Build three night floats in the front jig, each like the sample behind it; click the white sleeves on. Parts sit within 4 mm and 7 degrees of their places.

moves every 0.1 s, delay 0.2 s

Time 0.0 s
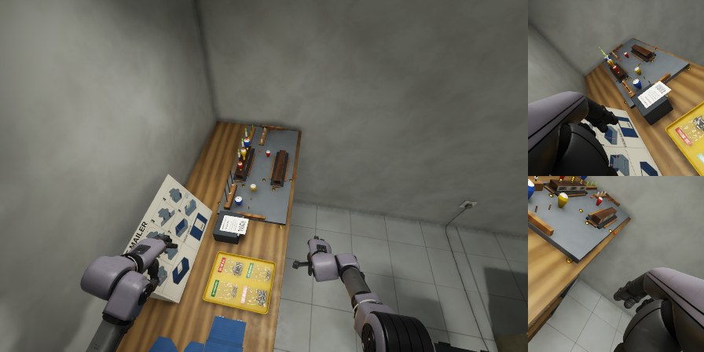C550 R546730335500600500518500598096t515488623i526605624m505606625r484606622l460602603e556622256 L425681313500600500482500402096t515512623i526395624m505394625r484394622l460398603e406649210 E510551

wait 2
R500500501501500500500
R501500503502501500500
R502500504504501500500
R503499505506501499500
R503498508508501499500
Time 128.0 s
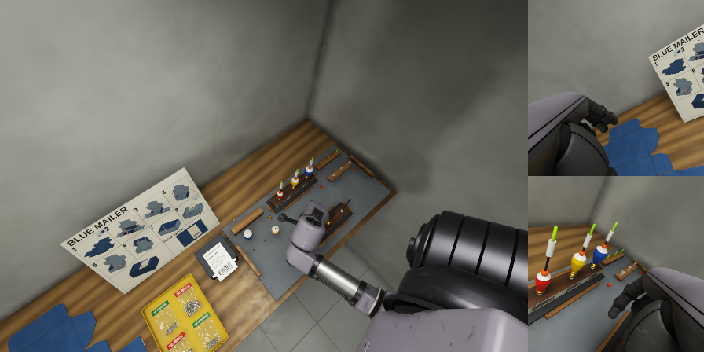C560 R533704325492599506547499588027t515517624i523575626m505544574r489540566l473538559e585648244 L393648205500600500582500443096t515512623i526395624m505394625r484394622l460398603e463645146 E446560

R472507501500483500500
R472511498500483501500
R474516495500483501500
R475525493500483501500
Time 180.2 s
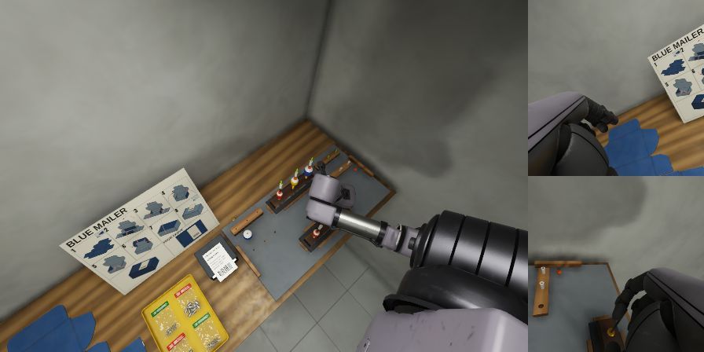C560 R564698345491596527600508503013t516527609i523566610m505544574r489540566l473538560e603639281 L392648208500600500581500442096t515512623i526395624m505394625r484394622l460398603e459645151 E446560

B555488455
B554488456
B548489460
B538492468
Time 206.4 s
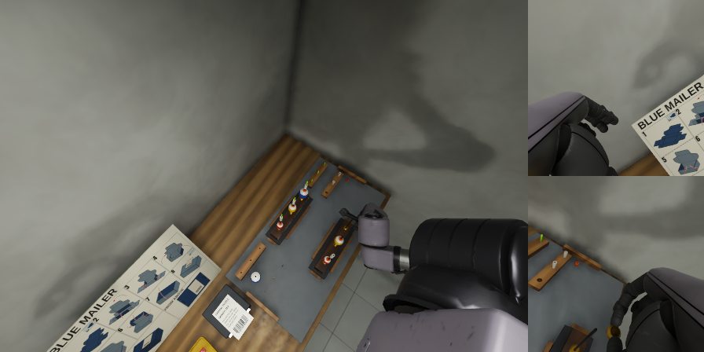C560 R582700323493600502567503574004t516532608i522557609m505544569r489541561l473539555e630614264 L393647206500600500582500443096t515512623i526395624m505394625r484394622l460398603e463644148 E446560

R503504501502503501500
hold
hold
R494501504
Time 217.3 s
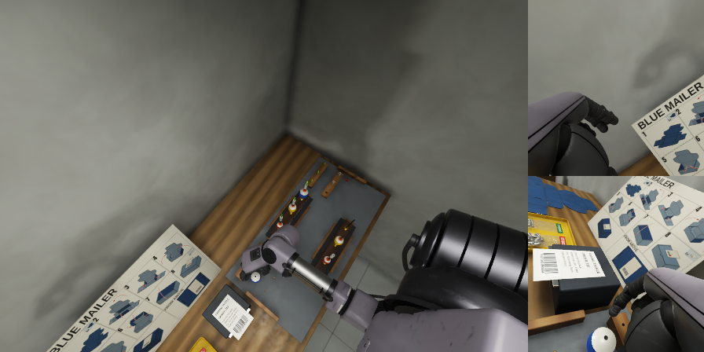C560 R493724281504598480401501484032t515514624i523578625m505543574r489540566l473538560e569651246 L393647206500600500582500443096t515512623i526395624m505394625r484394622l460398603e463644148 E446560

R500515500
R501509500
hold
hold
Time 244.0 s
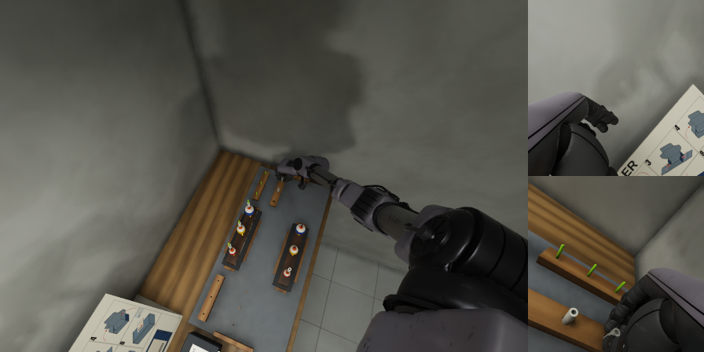C560 R521735382493600504415492552002t515538624i521556625m505554625r489540563l473538557e569641308 L391648208500600500581500441096t515512623i526395624m505394625r484394622l460398603e460646148 E446560

Rt501507498r500501498l500501498
hold
hold
R500489500
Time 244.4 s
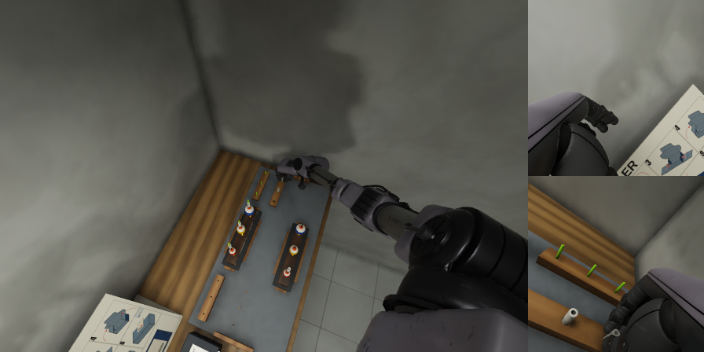C560 R521735382493600504415491552001t515537625i521555626m505553625r489540560l473538555e569641308 L391648208500600500581500441096t515512623i526395624m505394625r484394622l460398603e460646148 E446560

R501477500
R502468498
R502463493
R503462483500501500500
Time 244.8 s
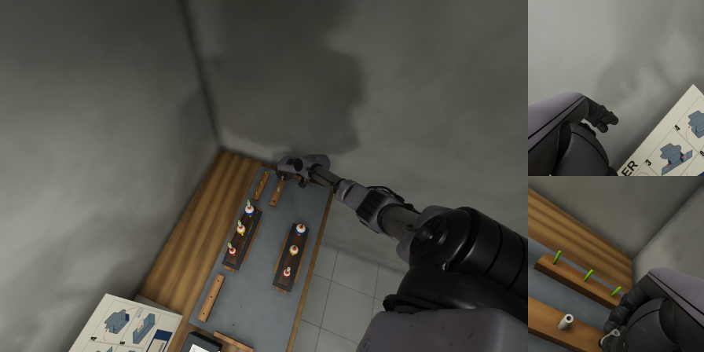C560 R521731382493600504415492552001t515537625i521555626m505553625r488541559l473539554e573642306 L391648208500600500581500441096t515512623i526395624m505394625r484394622l460398603e460646148 E446560

R505462472
R507467464499501500500
R508472459499502500500
R509476456
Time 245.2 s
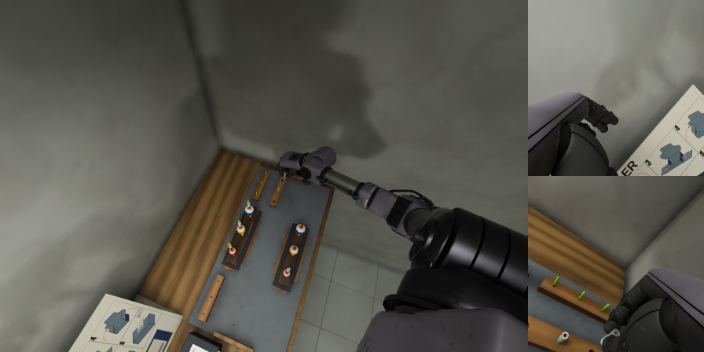C560 R523713373494600505415492553001t515537625i521555626m505553625r488541559l473539554e596636299 L391648208500600500581500441096t515512623i526395624m505394625r484394622l460398603e460646148 E446560

R509480455499501499500
R510482454499502499500
R510484454
R510485453499501499500
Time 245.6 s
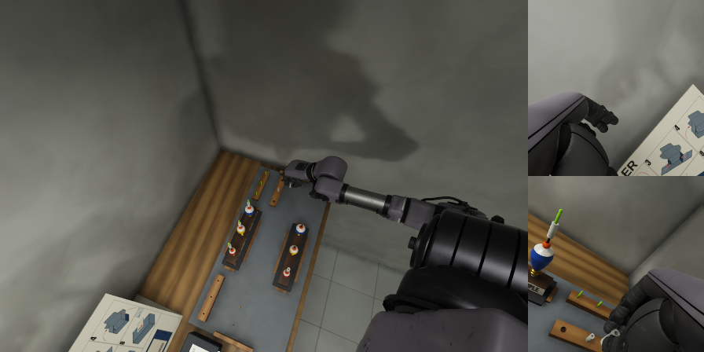C560 R526704357495600504416493555001t515537625i521555626m505553625r488541559l473539554e608631293 L391648208500600500581500441096t515512623i526395624m505394625r484394622l460398603e460646148 E446560

R510486453499502499500
R510488453
R510490454499501499500
R508493463499501499500
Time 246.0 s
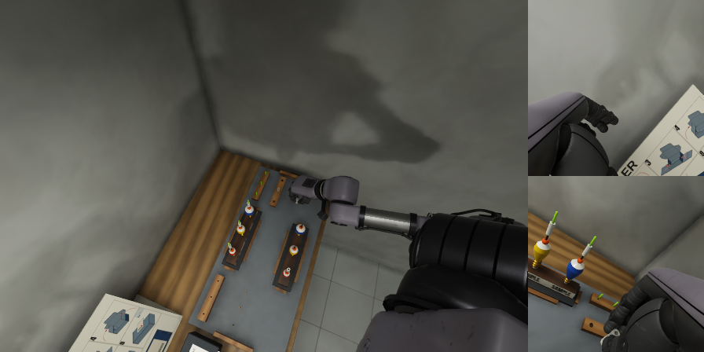C560 R530697337496600504418495557001t515537625i521555626m505553625r488541559l473539554e619625283 L391648208500600500581500441096t515512623i526395624m505394625r484394622l460398603e460646148 E446560

R506495472
R503498486500501500500
hold
hold
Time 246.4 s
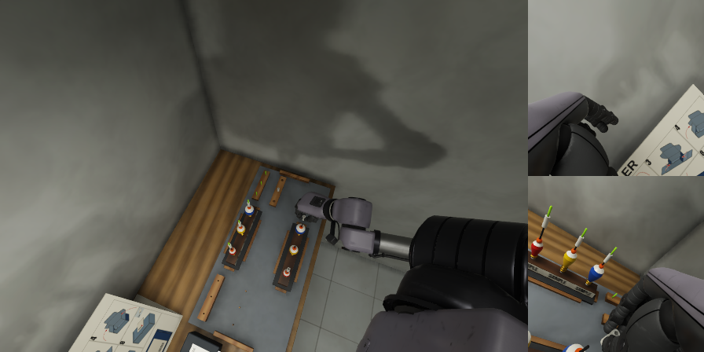C560 R534693321497600504419496559001t515537625i521555626m505553625r488541559l473539554e624623268 L391648208500600500581500441096t515512623i526395624m505394625r484394622l460398603e460646148 E446560

hold
R499504499498500500500
R498507499497500501500
R498508499497500502500
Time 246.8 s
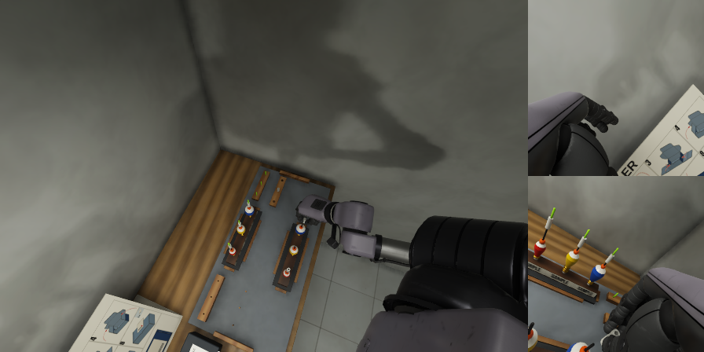C560 R534693319497600504420495559001t515537625i521555626m505553625r488541559l473539554e623624266 L391648208500600500581500441096t515512623i526395624m505394625r484394622l460398603e460646148 E446560

R499508499
R499507500499500500500
R500506500
R500505501
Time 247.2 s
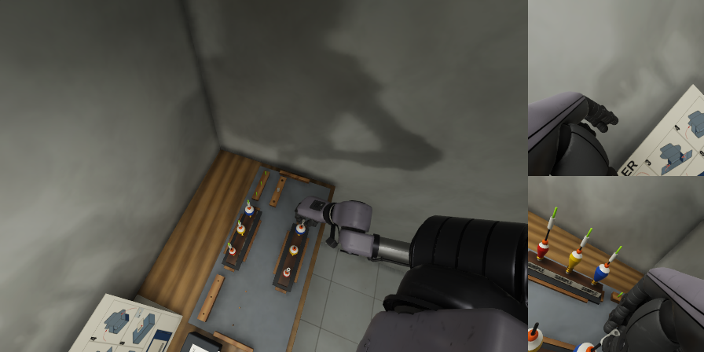C560 R533696319496600500420496559001t515537625i521555626m505553625r488541559l473539554e622625265 L391648208500600500581500441096t515512623i526395624m505394625r484394622l460398603e460646148 E446560

R500506500
R500506500
R501506500
hold
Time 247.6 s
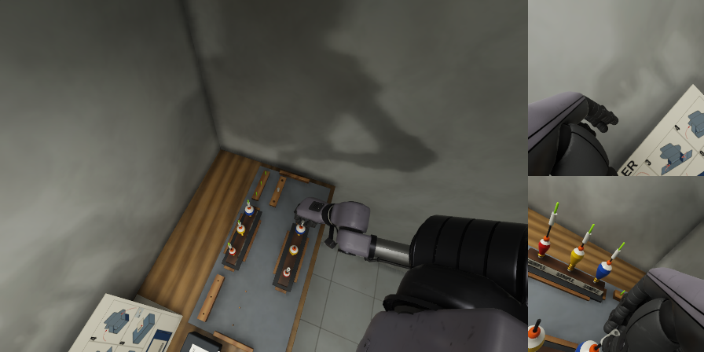C560 R533699319496600500420497559001t515537625i521555626m505553625r488541559l473539554e620627263 L391648208500600500581500441096t515512623i526395624m505394625r484394622l460398603e460646148 E446560

hold
hold
R501502500502500501500
R502504500503500502500
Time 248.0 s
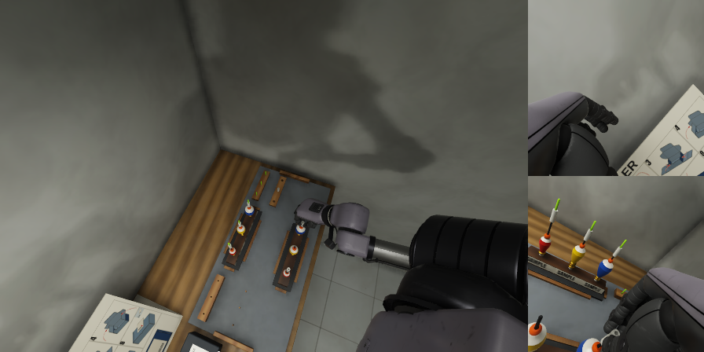C560 R533700319496600500420497559001t515537625i521555626m505553625r488541559l473539554e620628263 L391648208500600500581500441096t515512623i526395624m505394625r484394622l460398603e460646148 E446560

R502505499503500502500
R502505500503500501500
R502505499
hold
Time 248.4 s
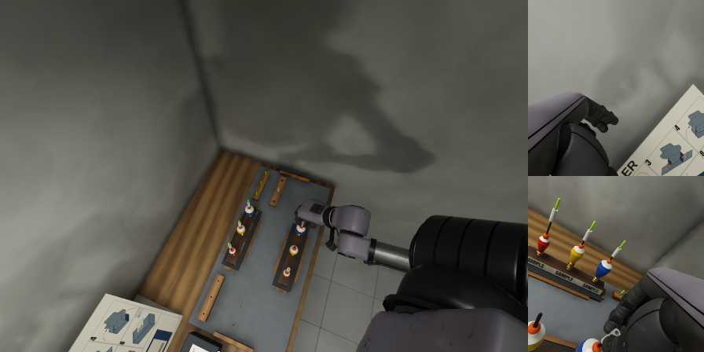C560 R533701319493600504420492559001t515538624i521555626m505553625r488541559l473539554e620628260 L391648208500600500581500441096t515512623i526395624m505394625r484394622l460398603e460646148 E446560

R501504500500500500500
hold
hold
R502507498t502510497i500494498m500496499
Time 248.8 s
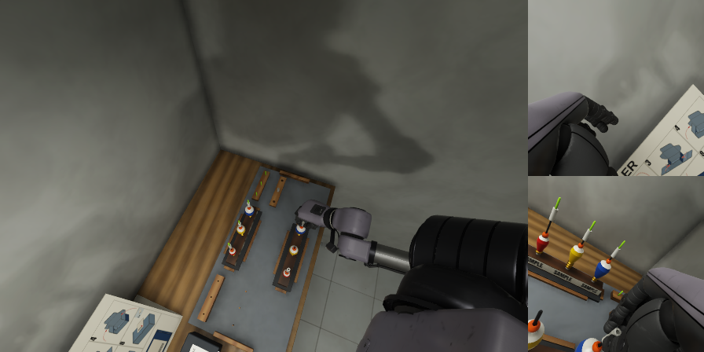C560 R534702319493600505420491559001t515538624i521555626m505553625r488541559l473539554e620628260 L391648208500600500581500441096t515512623i526395624m505394625r484394622l460398603e460646148 E446560

R503511497t503520492i499489495m500491496
R503513497t504532485i499483492m500485492
R503513497t505535482i498481491m500484491r500501498l500501498
R503512497t504534482m500483490
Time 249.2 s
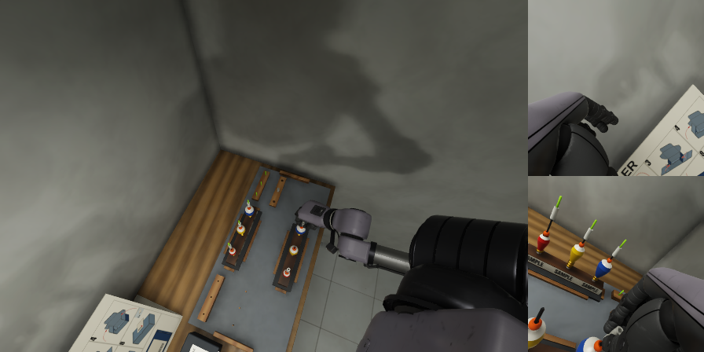C560 R534703319493600506419491559000t515539624i521554625m505552625r488541559l473539554e619628259 L391648208500600500581500441096t515512623i526395624m505394625r484394622l460398603e460646148 E446560

R504511497m500483490r500501498
R504511497r500501498l500501499
hold
hold
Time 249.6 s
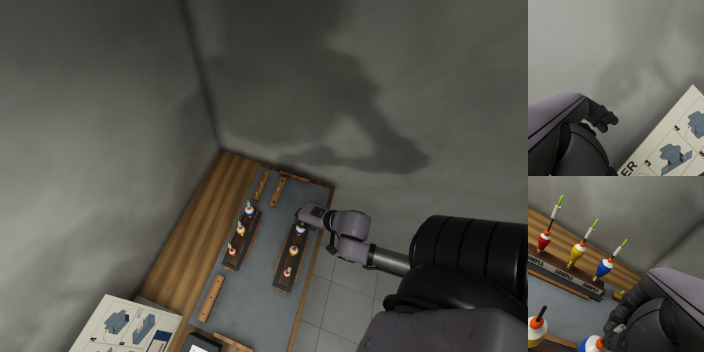C560 R534704319492599506419490558000t516542623i521553625m505553625r488542557l472540552e618629258 L391648209500600500581500441096t515512623i526395624m505394625r484394622l460398603e460646148 E446560

hold
hold
hold
hold
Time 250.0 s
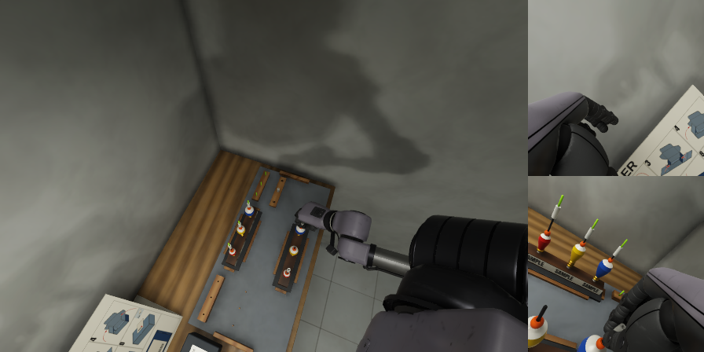C560 R534704319492599507419490558000t517542623i521554625m505553625r488543556l472540551e619629257 L391648209500600500581500441096t515512623i526395624m505394625r484394622l460398603e460646148 E446560

R501505500
R499500501t503530484i499482492m500484491
R498500502t501520490i499489495m500490494r500499502l500499501
R499500501t499500498i500502498m500503498r500499505l500499504
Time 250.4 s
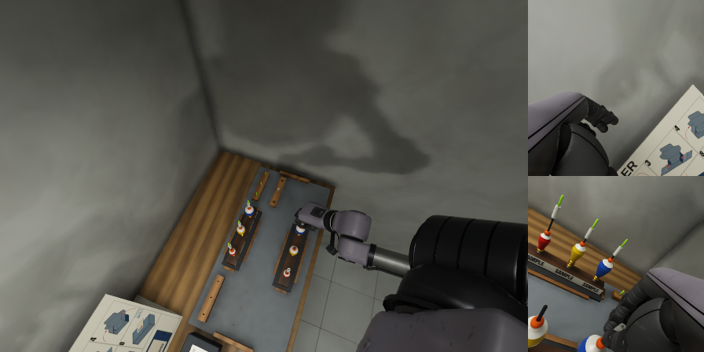C560 R534704319492600506419490558000t517543623i521554625m505553625r488543556l472540551e619629258 L391648208500600500581500441096t515512623i526395624m505394625r484394622l460398603e460646148 E446560

Rt497486501i501512500m500513500r500497507l501497506
Rt497484502i501511500m500515501r500498507l501498506
Rt497483502i501510500m500515501r500499505l500499504
R500500500t499493501i500504500m500506501r500500504l500500503
